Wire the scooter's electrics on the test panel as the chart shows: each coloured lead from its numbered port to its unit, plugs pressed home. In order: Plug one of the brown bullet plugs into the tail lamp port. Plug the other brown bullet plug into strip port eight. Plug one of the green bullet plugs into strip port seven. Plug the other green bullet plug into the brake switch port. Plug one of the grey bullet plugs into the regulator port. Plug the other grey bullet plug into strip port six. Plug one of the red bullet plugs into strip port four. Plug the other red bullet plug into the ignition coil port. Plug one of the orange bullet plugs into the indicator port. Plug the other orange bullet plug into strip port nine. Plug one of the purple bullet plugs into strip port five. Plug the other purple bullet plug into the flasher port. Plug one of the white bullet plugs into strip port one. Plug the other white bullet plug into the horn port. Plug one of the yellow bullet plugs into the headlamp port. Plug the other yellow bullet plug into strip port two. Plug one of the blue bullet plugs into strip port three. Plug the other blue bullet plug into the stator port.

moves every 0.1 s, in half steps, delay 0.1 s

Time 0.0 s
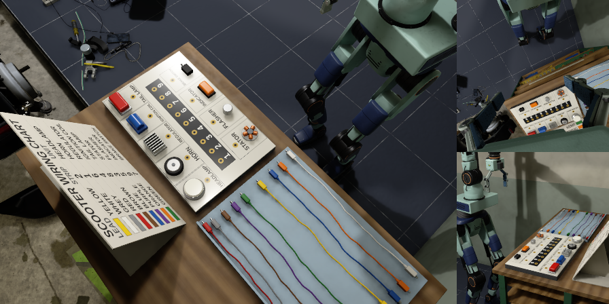C566 R549651424501600500550500413138e629556449

hold
B502502500
B506507500
B511513500
B516520500
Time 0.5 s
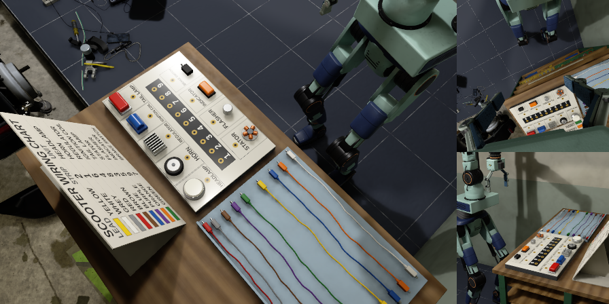C566 R548651421501600500550499414138e628556446

B521525500
B525529500
B527532500
B528533500
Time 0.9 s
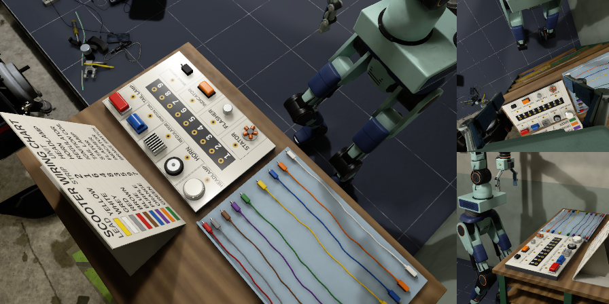C566 R546651407501600500550500413138e626556434

B528534500
B527533500
B526531500
B523527500
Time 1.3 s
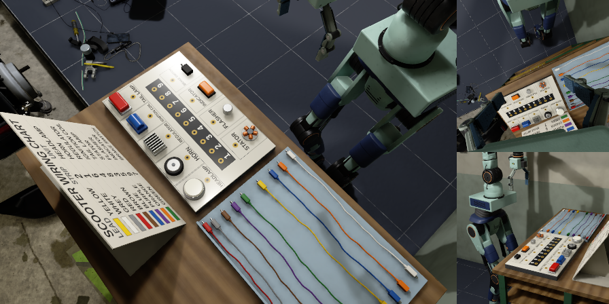C566 R543651388501600500550500414138e623556416

B518521500
B514516500
B509510500
hold
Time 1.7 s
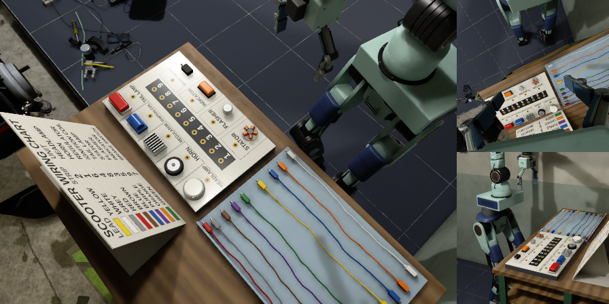C566 R540651377501600500550500414138e621556403

hold
R499500502500498500460 B500500500
R487504494506494501460
R474510485513486500460
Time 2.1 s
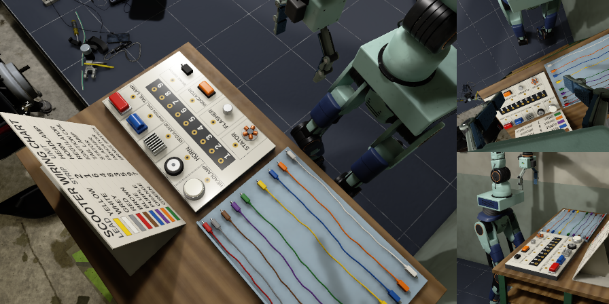C566 R539652376500600502552502415128e619556400

R456518476521474497460
R442526469531462496460
R433534455536456496460
R434538445536452496460
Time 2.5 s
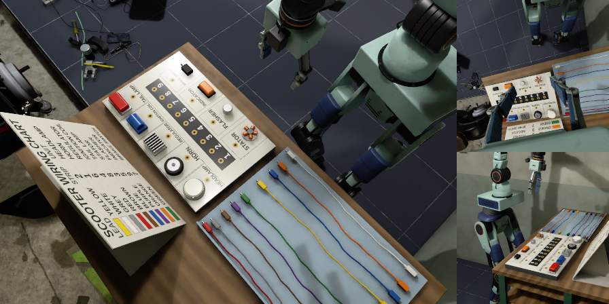C566 R529656370501598520569514429079e607557391

R436544439534452495460
R440550432534450495467
R448554425532450494500
R453558419530450495500
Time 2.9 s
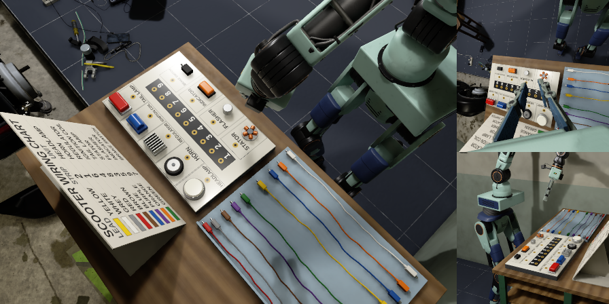C566 R515668354493588546592523469024e585568367

R459566412528448494500
R466570407526448493500
R475574403526448493500
R483578395526446493500
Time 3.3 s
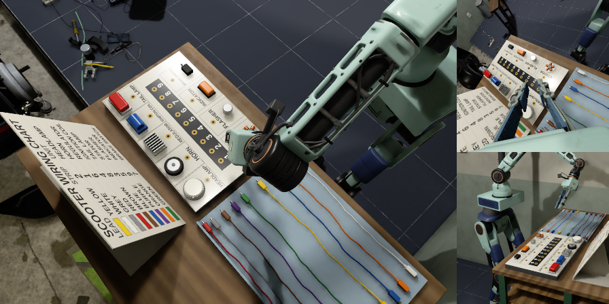C566 R507683334478578559598519511024e576584347

R493578398526448493500
R503576401523450494500
R511578398521450495500
R516578405519454494500
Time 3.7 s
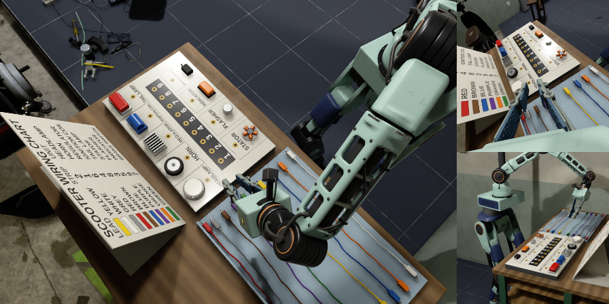C566 R507700312460568561587507549024e576602330

R518584424515462496500
R513590446510472498500
R505576471504486500500
R501552489
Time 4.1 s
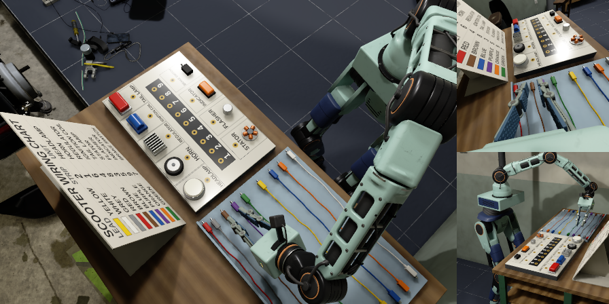C566 R510716301450564558576500565024e579615321

R500526500498498499500
hold
hold
hold
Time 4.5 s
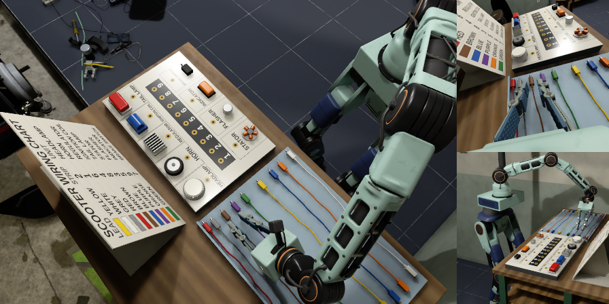C566 R510721300449564557575500566024e578620320

R490506506
R482512513
R474520521
R472522520498500499500
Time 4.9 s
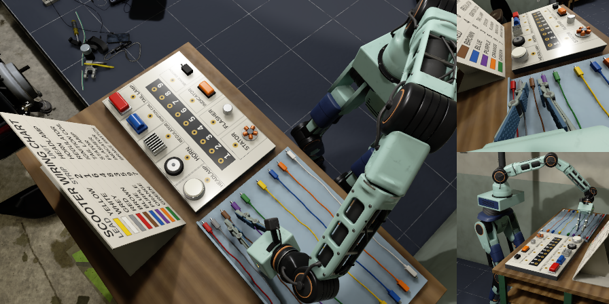C566 R507723302449564557575500566024e577621320

R477524515
R486522511
R495520506
R497514501
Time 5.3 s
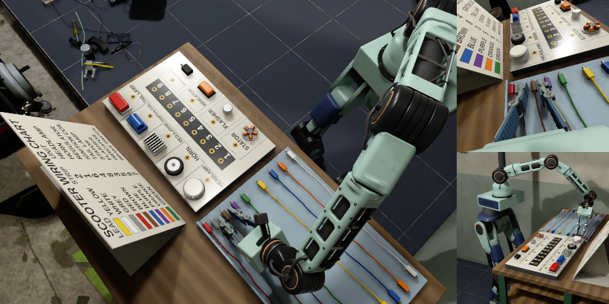C566 R503729306450565557575500566024e574624321

hold
hold
hold
R500506500498498499476
hold
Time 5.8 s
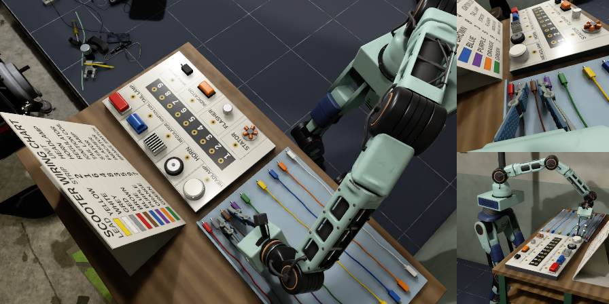C566 R503729306450565557575500566024e574625321

R498506499
hold
hold
hold
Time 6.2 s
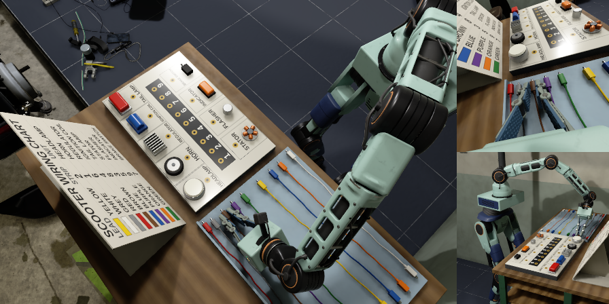C566 R503729306450565557575500567013e574624321

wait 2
R498488499497502501500
R495468502492502503500
R486434515481506506500
R477408529474510507500
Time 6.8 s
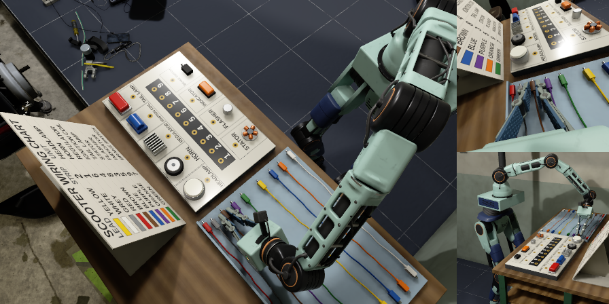C566 R502724306449567554575504566013e575615324

R462396544467514508500
R453396555462518510500
R447406561461518507500
R444420564462518505500
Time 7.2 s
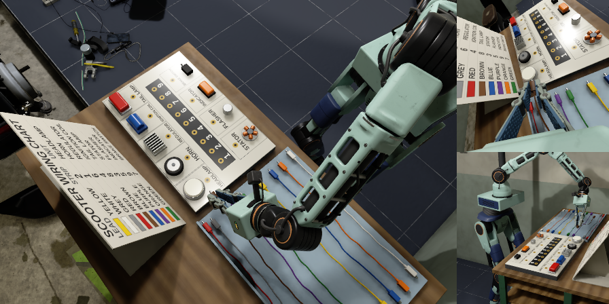C566 R495705315449575542580523555013e575595336

R432442573462518505500
R425468583462518505500
R423486591462518505500
R422490602460520504500
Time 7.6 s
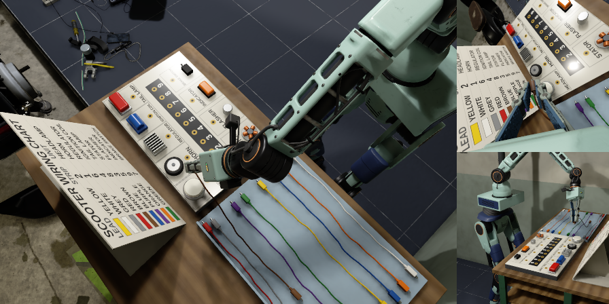C566 R481692330451583526585540534013e572581354

R438494610461518503500
R454496618460518500500
R469496621461520498500
R474496623462520496500e486486618
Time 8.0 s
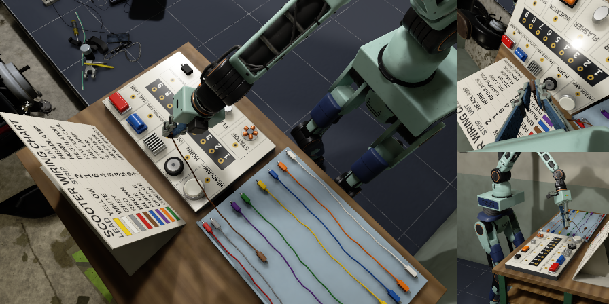C566 R466691357452587505588548504013e565575381

R476498624462518496500e488496619
R478498625462518496500e489506624
R478498621464518496500
R475498613465518494500
